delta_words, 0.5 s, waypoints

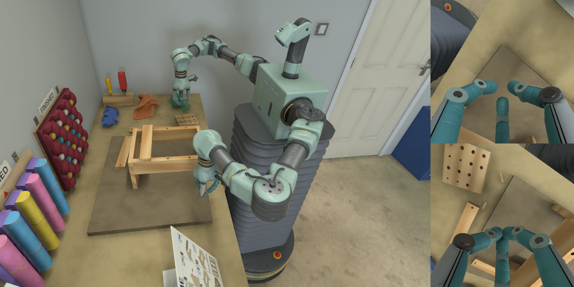R -138 671 1164, 0 100 0, 16 0 -99, 1, tips 0 -8 147, 8 4 147, -7 4 147. L 6 736 626, 0 100 0, -21 0 -98, 18, tips 0 17 147, 14 -9 147, -15 -8 147. Base. Camera 900, 4 63 78, 100 -6 0

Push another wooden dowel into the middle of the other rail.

R right 65 up 11 away 103 tipaway 0 open 49t500475499i521512500m478512500 L right 0 tipaway 0 open 1t500500500i500500500m500500500 B500500500
